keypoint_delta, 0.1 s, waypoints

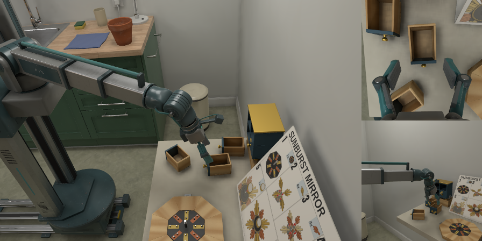R 27 705 699, 36 93 1, 4 0 -100, 76. Camera 1619, -6 62 78, 100 9 0

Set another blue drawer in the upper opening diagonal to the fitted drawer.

R484504498501499501504499501
